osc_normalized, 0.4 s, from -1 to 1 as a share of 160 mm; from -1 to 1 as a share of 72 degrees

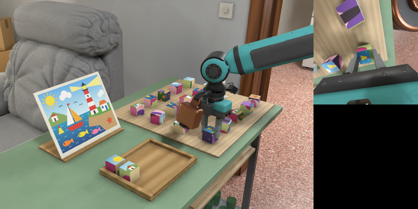R 554 159 45, 0 0 -100, -100 7 0, 39. Camera 114 1014 577, 56 -72 -42, -79 -62 1

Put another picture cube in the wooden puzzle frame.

[0.005, 0.132, 0.380, 0.000, 0.000, -0.167, 0.40]
